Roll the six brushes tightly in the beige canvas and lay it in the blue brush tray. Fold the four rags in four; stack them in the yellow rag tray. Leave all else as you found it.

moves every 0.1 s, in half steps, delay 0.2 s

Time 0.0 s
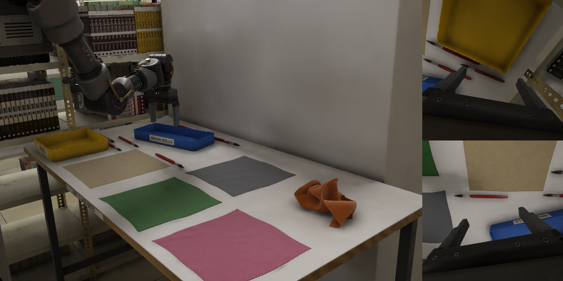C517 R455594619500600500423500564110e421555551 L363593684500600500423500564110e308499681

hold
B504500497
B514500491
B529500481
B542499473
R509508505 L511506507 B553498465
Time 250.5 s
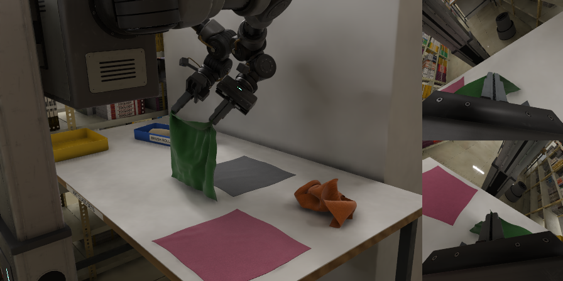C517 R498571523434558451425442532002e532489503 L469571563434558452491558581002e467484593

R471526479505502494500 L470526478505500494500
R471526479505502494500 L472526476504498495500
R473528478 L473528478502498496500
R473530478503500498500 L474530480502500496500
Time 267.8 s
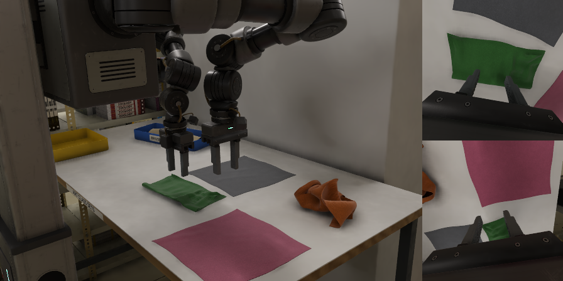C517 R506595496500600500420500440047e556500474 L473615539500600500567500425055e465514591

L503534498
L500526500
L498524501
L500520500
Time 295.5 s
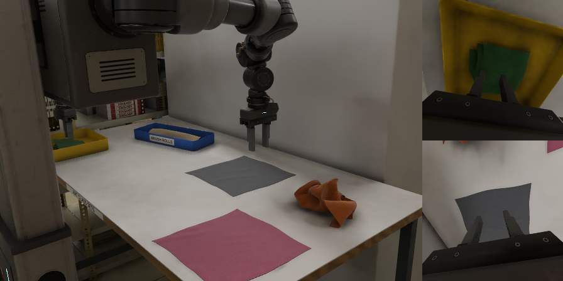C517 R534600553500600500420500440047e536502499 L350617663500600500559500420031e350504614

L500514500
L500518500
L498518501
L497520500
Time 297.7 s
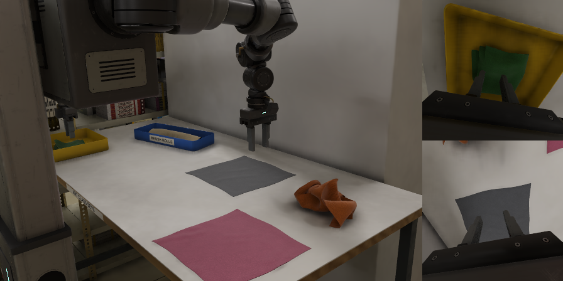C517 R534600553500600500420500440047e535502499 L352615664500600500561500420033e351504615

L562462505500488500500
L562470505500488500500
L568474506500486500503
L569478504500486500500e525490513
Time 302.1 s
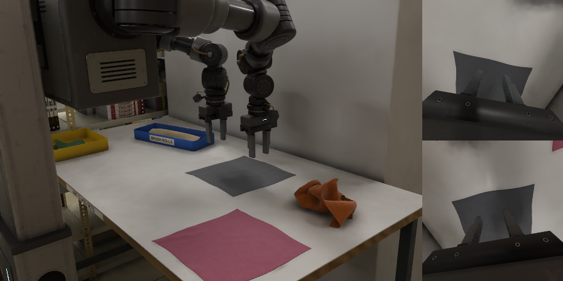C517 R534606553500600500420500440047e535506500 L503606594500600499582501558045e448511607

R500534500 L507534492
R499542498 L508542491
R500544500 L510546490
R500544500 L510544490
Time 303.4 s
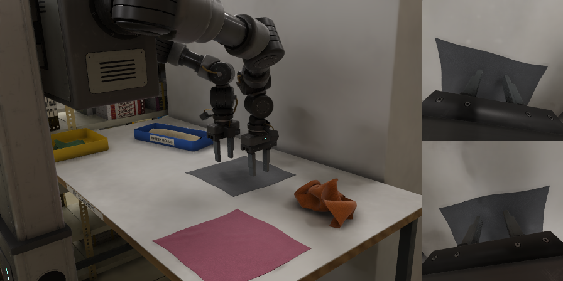C517 R534620553500600500420500440047e528517501 L508620589500600500581500559045e456522598

R497524500 L499526498
R500524500 L500524500
R500522500 L500522500
R500518500 L500516500
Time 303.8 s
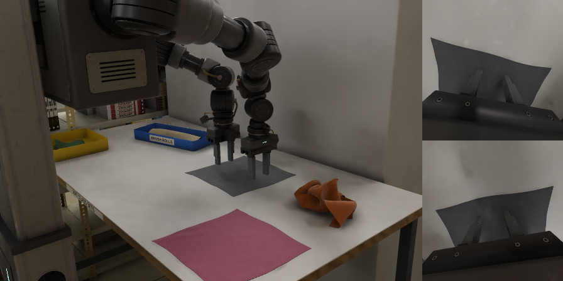C517 R534624553500600500420500440047e527520502 L508624589500600500581500559045e456523597

R499514498 L499514498
R500512500 L500512500
R500508500 L500508500
hold
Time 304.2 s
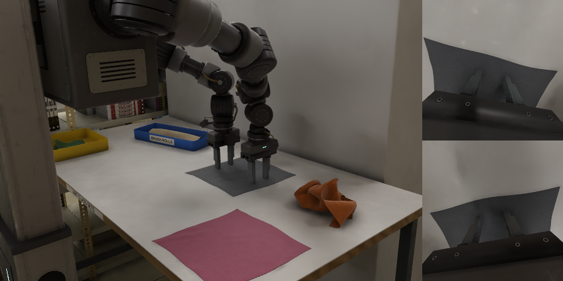C517 R534627553500600500420500440047e524523502 L508627589500600500580500559045e456526595

hold
R500504500501502502492 L500506500498500501494
hold
R500504500500500500500 L500506500500500500500
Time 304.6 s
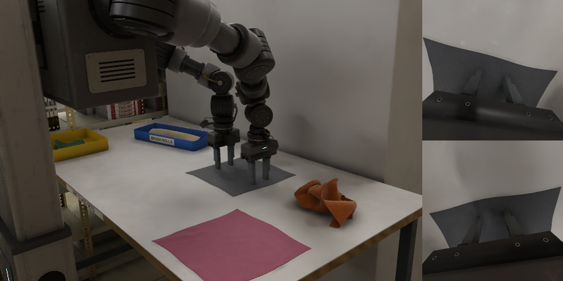C517 R534628553500600500420500440047e523524503 L508627589500600500580500559045e457526595

hold
hold
hold
R500504500500500500495 L500506500500500500494
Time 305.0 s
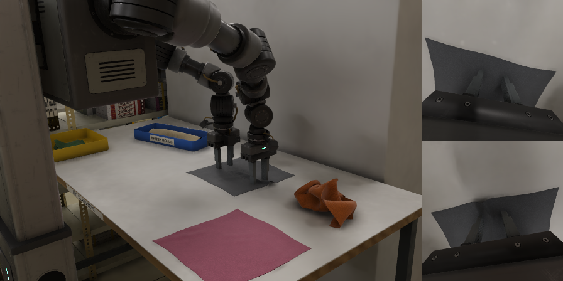C517 R534628553500600500420500441039e524524502 L508627589500600500580500559040e457526595

hold
hold
hold
hold
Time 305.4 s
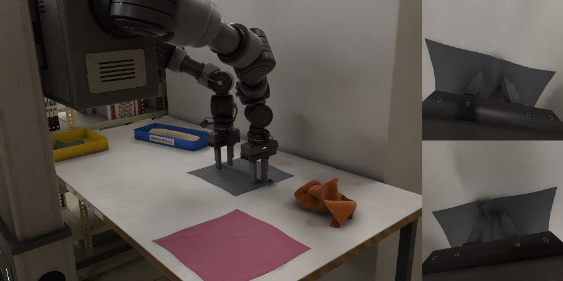C517 R534628553500600500420500440034e524524502 L508627589500600500580500559034e457526595

hold
R503504500500500500494 L500506500500500500494
hold
hold
R500504500
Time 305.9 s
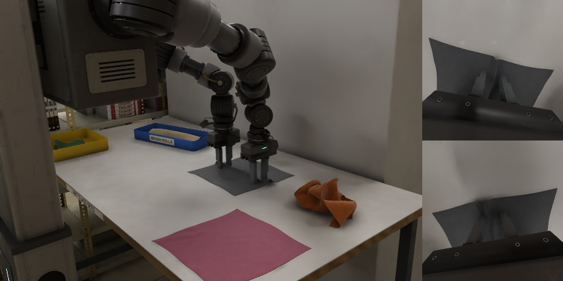C517 R534628553500600500420500440034e524524502 L508627589500600500580500559028e457526595

hold
hold
R500504500500500500495 L500506500500500500495
hold
hold
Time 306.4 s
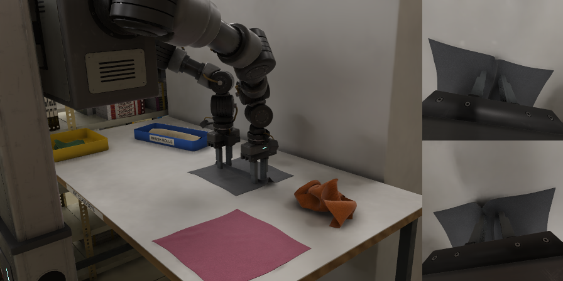C517 R534628553500600500420500440023e524524502 L508627589500600500580500559028e457526595

hold
R500504500500500500494 L500506500498500501494
hold
L500506500500500500500
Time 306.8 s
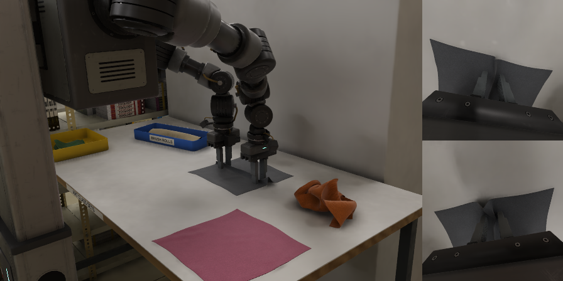C517 R534628553500600500420500440018e524524502 L508627589500600500580500559018e457526595

hold
hold
hold
R503504500500500500495 L500506500500500500494
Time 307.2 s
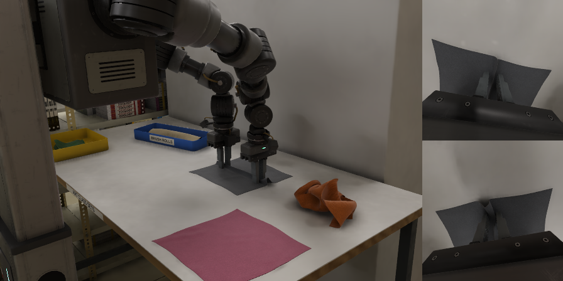C517 R534628553500600500420500440017e524524502 L508627589500600500580500560018e457526595

hold
hold
R500504500
R500504500500500500494 L498506501498500501494
R500504500498500501494 L498506501498500501494
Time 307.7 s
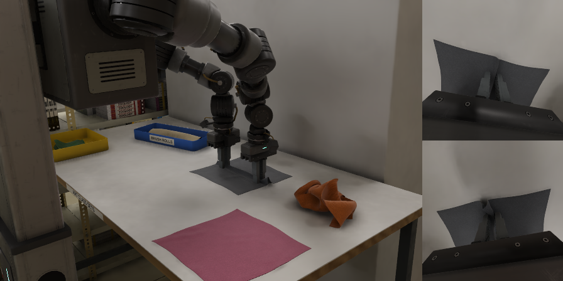C517 R534628553500600500420500440013e524524502 L508627589500600500580500560013e457526595

hold
L498506501500500500500
hold
hold
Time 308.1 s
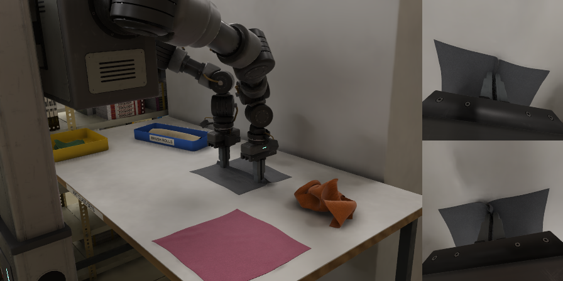C517 R534628553500600500420500440005e523524503 L508627589500600500580500560005e457526595

hold
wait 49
R502490499 L498492501
R502476499 L498478501
R502456499500502500495 L501458502500500500495
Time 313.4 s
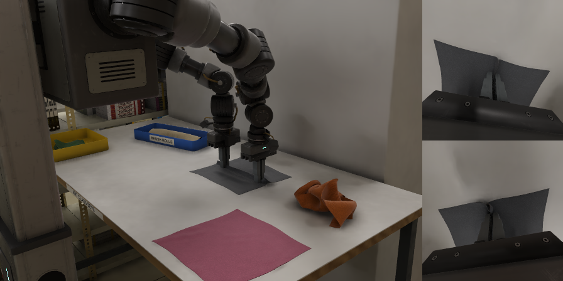C517 R534627553500600500420500440004e524523503 L508627589500600500580500559003e456526595

R499446498 L499446498
R499440498 L499438498
R498440497 L496440498
R495442496 L495442496
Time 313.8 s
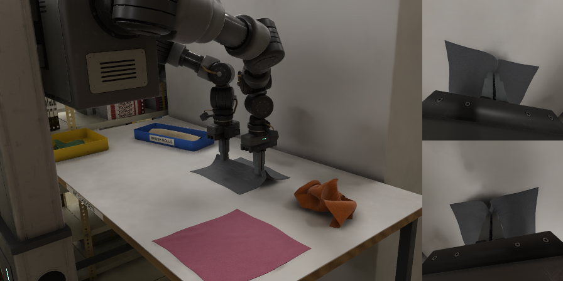C517 R534619553500600500419500441002e529518501 L508619589500600500580500560002e455522598

R494442495 L492442496
R488444491 L491442492
R486444488 L486444488e493456518
R478446484 L479448483e492448519
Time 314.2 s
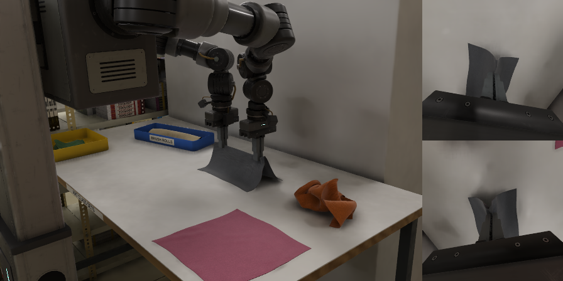C517 R533608552500600500419500441002e534510499 L507608589500600500580500559002e453516602

R473454478 L473454478e488446520
R466462476 L466462476e485452519
R462468471 L461466472e489456516
R457474467 L455476469e490460513
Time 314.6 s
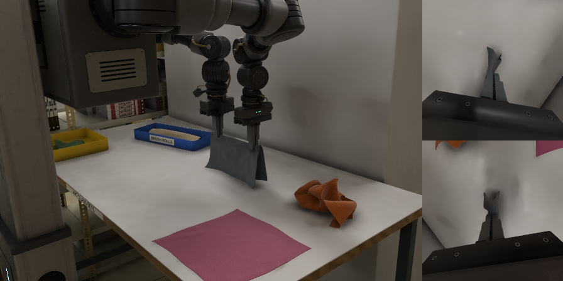C517 R529598549500600500419500441002e539502496 L503598585501600500580500560002e451507606

R456482466 L454482467
R453488466 L453486466
R453492466 L453492463
R453496466e505488496 L453496466e488490507
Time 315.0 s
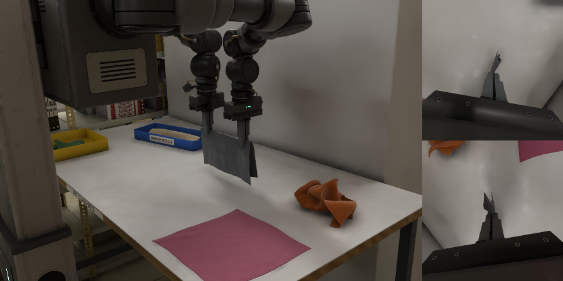C517 R520593543500600500419500441002e543499493 L494593579500600500580500560002e449499609

R453498466e500482503 L453500466e498480501
R452500464e496486505 L452500464
R451502462e498500501 L451500462
R452502464e497506502 L452500464
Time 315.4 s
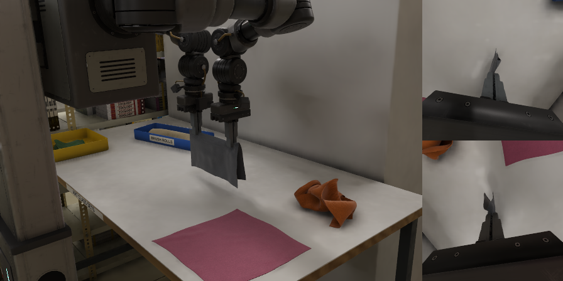C517 R511592536500600500419500441002e544497492 L485592572500600500580500560002e446497611

R452502464e497508502 L453502466
R452502464e492504509 L452502464
R452504464e487494515 L452504464
R452504464e483488518 L452504464
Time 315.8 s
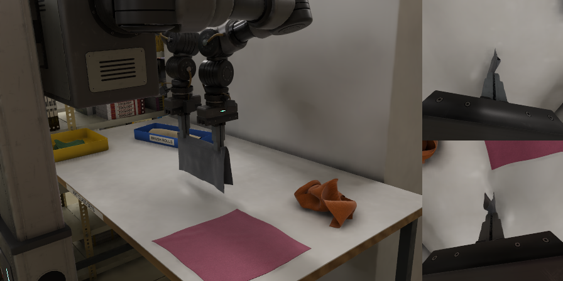C517 R502592529500600500419500441002e543498493 L475592565500600500580500560002e446497611

R453502466e480488520 L453504466
R464502473 L464504473
R474506480 L473506478e514498492
R487502490 L487500490
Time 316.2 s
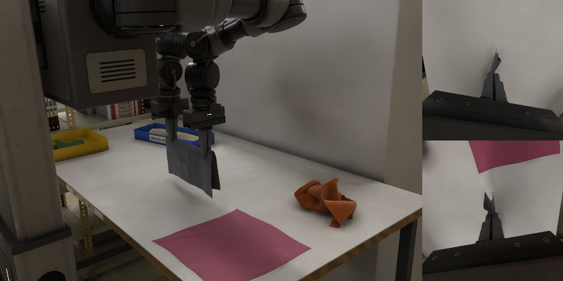C517 R492593522500600500419500441002e540496496 L466593558500600500580500560002e447499611

hold
hold
hold
hold
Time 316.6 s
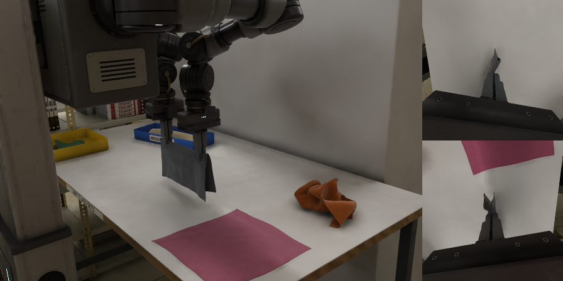C517 R490594520500600500419500441002e538497497 L464594556500600500580500559002e448499609

hold
hold
hold
hold
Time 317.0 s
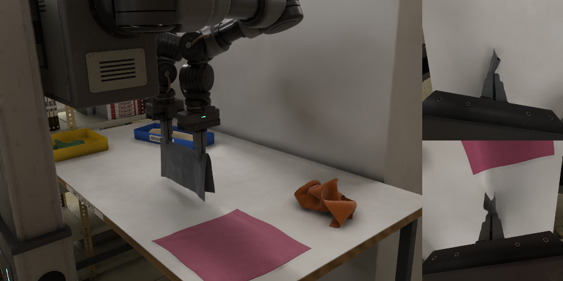C517 R490594520500600500419500441002e538497497 L464594557500600500580500559002e448499609

hold
hold
hold
hold
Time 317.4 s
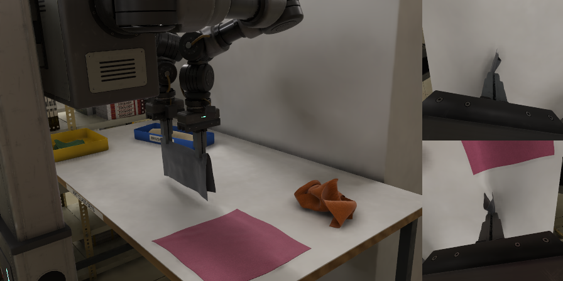C517 R490594520500600500419500441002e538497497 L464594557500600500580500559002e448499609

hold
hold
hold
hold
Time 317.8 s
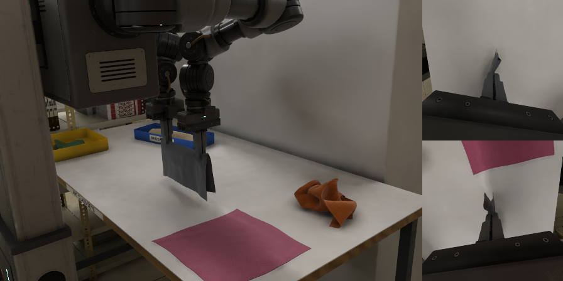C517 R490594520500600500419500441002e538497497 L464594557500600500580500559002e448499609

hold
hold
R505512504500500503500 L505512504500500503500
R511524507496500505500 L511524507496500505500
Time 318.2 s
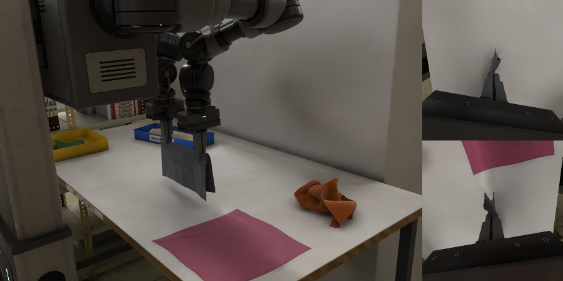C517 R490594520500600500419500441002e538497497 L464594557500600500580500559002e448499609

R521532514495500509500 L521532514492500509500
R530532522491500512500 L530532522491500512500
R536534527490500513500 L536534527490500513500
R539536528490500513500 L539536528490500513500
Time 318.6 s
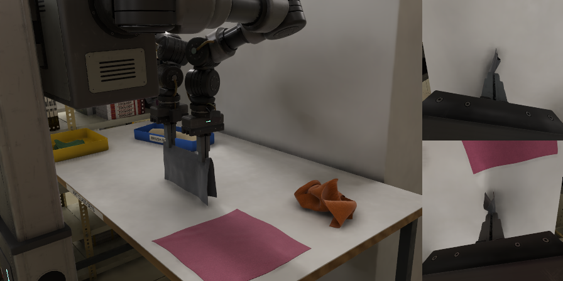C517 R492598522496600497420495441002e540500496 L466598558496600496580506559002e447502610

R539538528493500513500 L539538528490500513500
R539540528493500513500 L539540528491500512500
R539544528490500513500 L538544529491500512500
R538546529490500513500 L538546529491500512500
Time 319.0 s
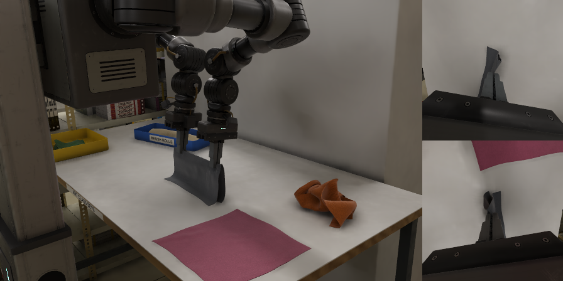C517 R501606528485598490421482442002e541506493 L475606565485598489579518558002e448507609

R536548527491500512500 L536546527491500512500
R534546527491500512500 L535546526490500513500
R533544523491500512500 L531544524490500513500
R530540522490500513500 L530542522491500512500
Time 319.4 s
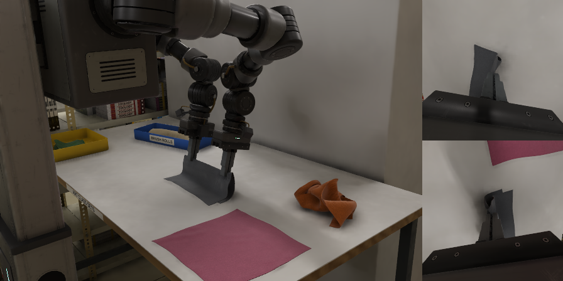C517 R507614533478596484423472443002e538511495 L481614570478596484577527557002e452511605

R528536519491500512500 L526534520493500511500
R522528518492500509500 L522528516493500511500
R517520512495500506500 L517520512496500508500
R513512510497500502513 L512514509498500504513
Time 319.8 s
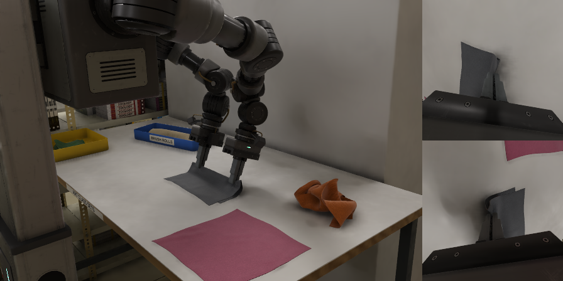C517 R513622537469592477426462445002e527519502 L487622574470593477575537555002e459518596

hold
R502500503500500500524 L504498502500500500522
R502496503 L503496500
R506496505500500500507 L506496505500500500505
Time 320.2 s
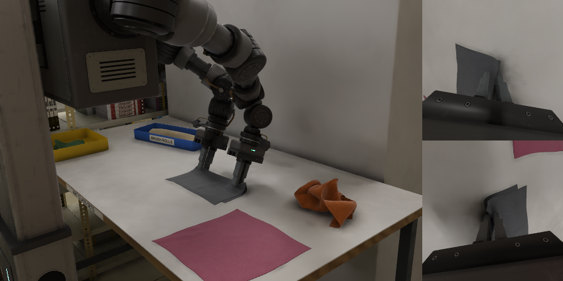C517 R515624539467591475427459446016e517524506 L489624575467591476574541554022e464521590

R515498509502500499500 L513498510502500499500
R521498514502500496500 L521496517503500498500
R529494521505500494500 L529494521505500494500
R530488522509500488500 L530488522509500488500
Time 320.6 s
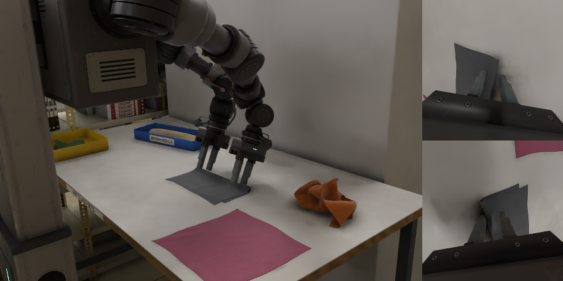C517 R517624540467591476427460445030e516524506 L491624577468592476574540554030e465521589

R529476518512502483500 L527476522512500483500
R522466516515502481500 L522466516514500482500
R513470513512500486500 L513472507510500487500
R505484506 L506486501
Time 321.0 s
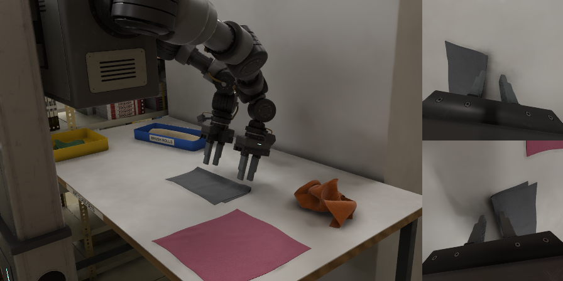C517 R523620544477596483422472444030e523519505 L497620581477596483577528557030e463516593

hold
hold
hold
R503490488500500497500 L498496497500508497500e495486506
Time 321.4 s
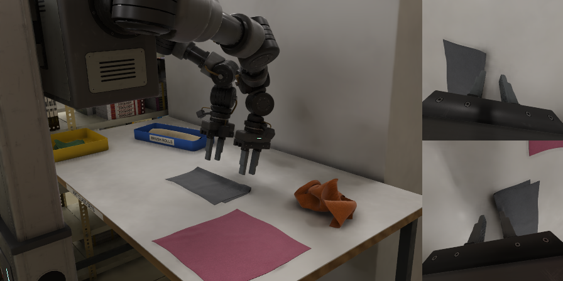C517 R524618545480597485422475443030e526517504 L498618581480597485578525557030e462514594

R509478475505500494503 L497490492499516493503
R516462465507500489500 L496482488500526490500
R515454458509500488505 L496480485500532490505
R512450453510500487500 L495478484500536490500
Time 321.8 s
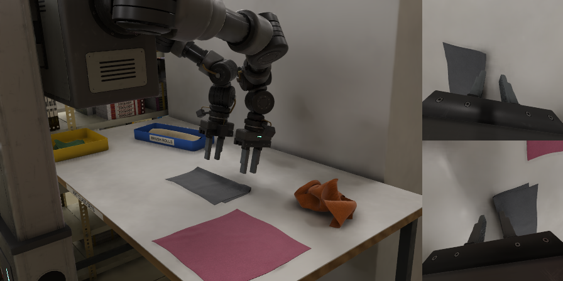C517 R525615542483598487421479442030e531515501 L497617581481597486582523552033e462512596

R508454451510500490500e564456443 L493480485500536490500
R502458448508500491500 L495480484500536490500
R497460444505500494505 L494480482500536490504
R493462442504500495500 L491482479500536490500
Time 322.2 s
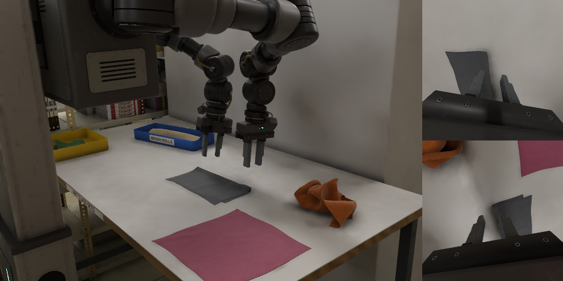C517 R527606533491599494420489441035e545506489 L496613578486599491594517530035e460507599

R491464439504500495500 L493482478500538490500
R487466441504500495500 L493486478500536490500
R486466440504500495505 L493486478499536493504e504476499
R487466441502500496500 L492488476501536494500
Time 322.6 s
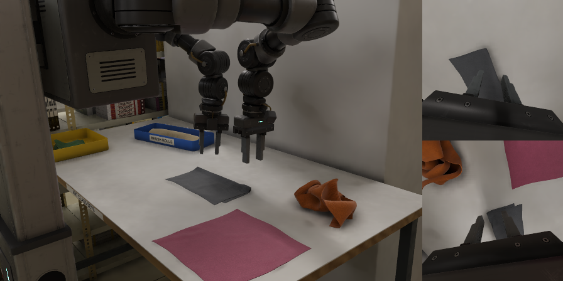C517 R526599522496600497419495441040e554500479 L495609574490599494599510506039e459503601

R489468443502500496500 L493488475501538494500
R490476452502500496500 L493490475500538497500
R491482466 L494490472500538497504
R495490484 L492492471499538496500
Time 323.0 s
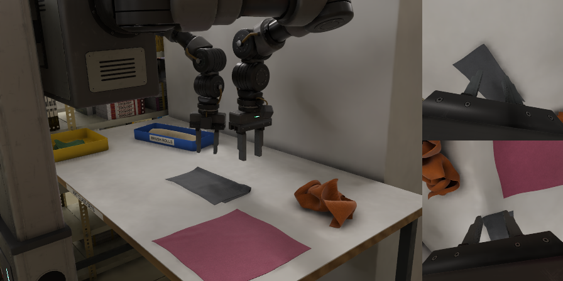C517 R523592511499600499419499441045e558496471 L493607569493600496598506481043e460499600

L492494471501536494500
L492494471501536494500e508498491
L491492469502538496505e509498493
L491492469500538497500e511494489
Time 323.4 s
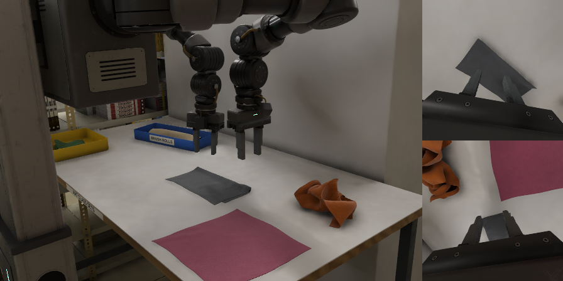C517 R522590508500600500419500441045e560494468 L492605563495600498590503457047e461497599

L491494469500538497500
L494490469499538496500
L491496472501534494500
L492494476500528497500
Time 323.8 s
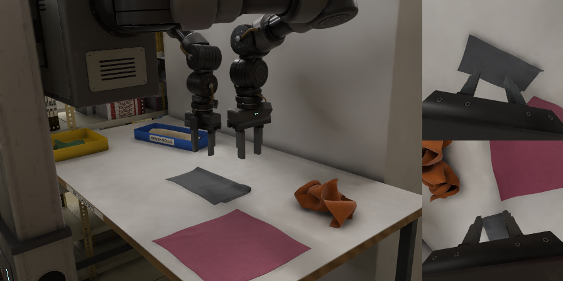C517 R523590508500600500419500441045e560494468 L490604557498600499576501435052e464496596

L495496484500520497503
L497498490500512500500
hold
hold
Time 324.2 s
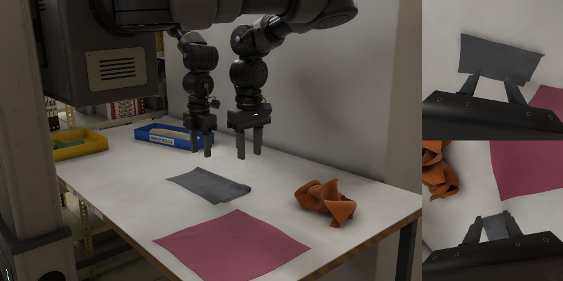C517 R522590508500600500419499441045e560494468 L489603553500600500563500422055e466495594

hold
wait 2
L502512499
L508528497e500534497
L511544494500498500500e498556497
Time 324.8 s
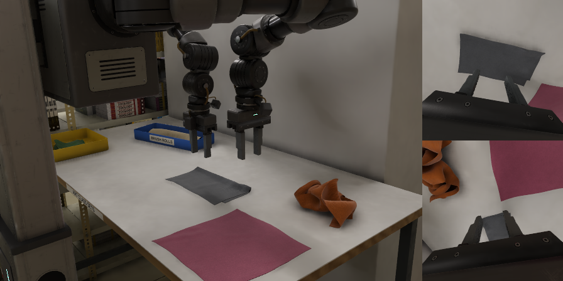C517 R522590508500600500419499441045e560494469 L489603553500600500562500422055e466495594

L512552493
L512556493
L511556491500498500500
L511546491
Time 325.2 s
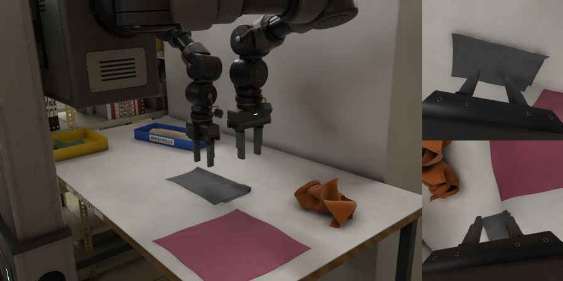C517 R522590508500600500419499441045e560494468 L491612552500600500563500422055e466503593

L509534495
L504526499
L500524500
L500524500
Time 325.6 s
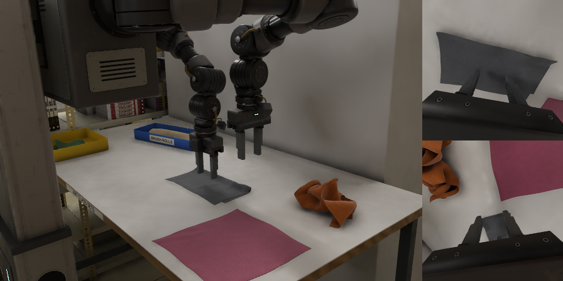C517 R522590508500600500419499441045e560494468 L493620551499600500564500423055e467511590

L500524500
L500522500
L500516500
L499514498
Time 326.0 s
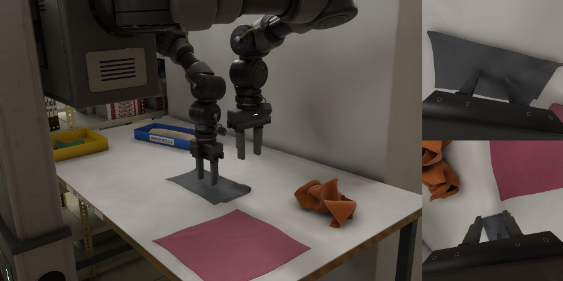C517 R522590508500600500419499441045e560494468 L493625551499600500564500423055e467515589

L500512500
L500508500e494514502
L500506500500500500493
hold
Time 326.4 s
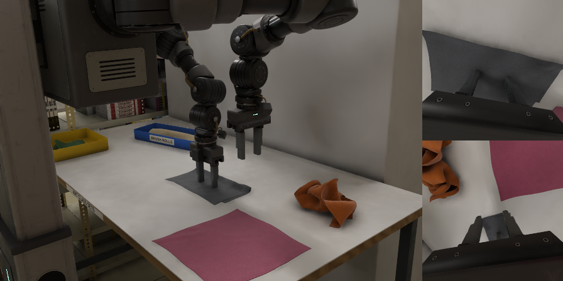C517 R522590508500600500419500441045e560494468 L493627551500600500564500423055e466517588

L500506500500500500500
hold
L498506501500500500495
hold
